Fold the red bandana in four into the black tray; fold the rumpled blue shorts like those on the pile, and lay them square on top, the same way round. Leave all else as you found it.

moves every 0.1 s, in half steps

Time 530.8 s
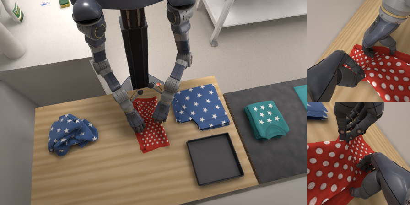C567 R483761332501600499561499420058t514510624i521583625m504583625r488583622l473585609e424732414 L508748337492600500538503592000t519459624i521449626m508450625r487453622l472451609e551729425

R500510500498500499500
R499506502
hold
L499498502
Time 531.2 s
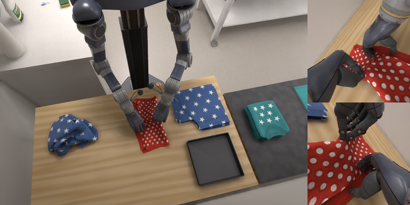C567 R482761332501600499561499420058t515510624i521583625m504583625r488583622l473585609e425732414 L508748337492600500538503592000t519459624i521449626m508450625r487453622l472451609e551729425

R499504502
hold
Rt501501501
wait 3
Rt500505500i500494500m500495500r500495500l500495500
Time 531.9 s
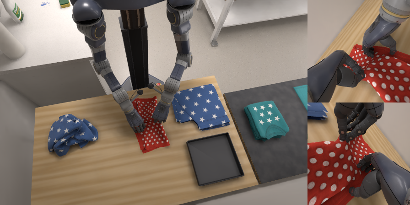C567 R482761332501600499560498420057t515511625i521583625m504583625r488583622l473585609e425732415 L508748337492600500538503592000t519459624i521449626m508450625r487453622l472451609e551729425

hold
Rm500495500r500495500l500496500
R502504501i500495500m500495500r500495500l500496500
Rm500495500r500494500l500495500
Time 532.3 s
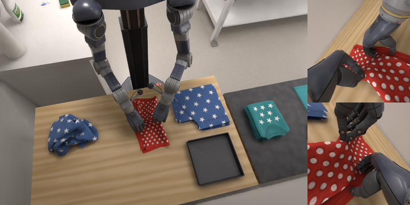C567 R482761332501600499560498420049t515512625i521575625m504576625r488576622l473578609e425732415 L508748337492600500538503592000t519459624i521449626m508450625r487453622l472451609e551729425

Rt500505499i500496500m500495500r500494500
R500506500i500496500m500495500r500494500l500495500
Rt500506500i500496500m500495500r500494500l500495500
Ri500496500m500495500r500494500l500495500
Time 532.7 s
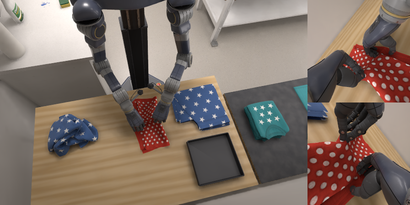C567 R483761332501600499560498420041t514514624i521570625m504569625r488568622l472572609e425732415 L508748337492600500538503592000t519459624i521449626m508450625r487453622l472451609e551729425

Rt501506500i500496500m500495500r500494500l500495500
Rt501507500i500496500m500495500r500494500l500495500
R500504500i500496500m500495500r500494499l500495500
Rt500507500i500496500m500495500r500494499l500495500
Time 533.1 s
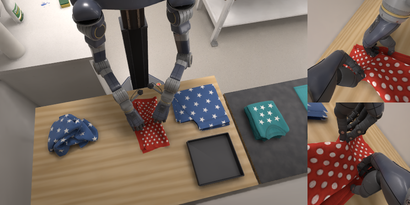C567 R482761332501600499560498420031t515518624i521565625m504563625r488560622l472565609e425732415 L508748337492600500538503592000t519459624i521449626m508450625r487453622l472451609e551729425

Rt500507500i500496500m500495500r500494500l500495500
Rt500507500i500496500m500495500l500495500
R499506502t500507500i500496500m500495500r500495500l500494500
Rt500508500i500496500m500495500r500495500l500494500
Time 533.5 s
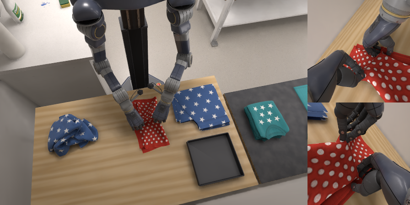C567 R482761332501600499561498420022t515522625i521561625m504557625r488554622l472558609e425732415 L508748337492600500538503592000t519459624i521449626m508450625r487453622l472451609e551729425

Rt500508500i500495500m500495500r500495500l500494500
R500506500t500509500i500495500m500494500r500495500l501494500
Rt500510499i500495500m500494500r500496500l501494500
Rt500510499i500495500m500494499
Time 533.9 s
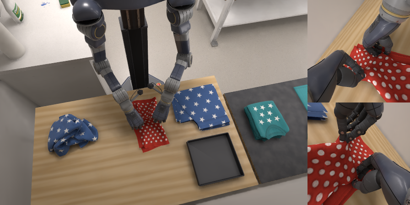C567 R482761332501600499560498420010t515529625i521556626m504552626r487548622l472552610e425732415 L508748337492600500538503592000t519459624i521449626m508450625r487453622l472451609e551729425

Rt500504499i500494500m500495499l500497500
Ri500494499
R499504502t500505499i500494498m501498499
Rt502521494i499491496m501495497
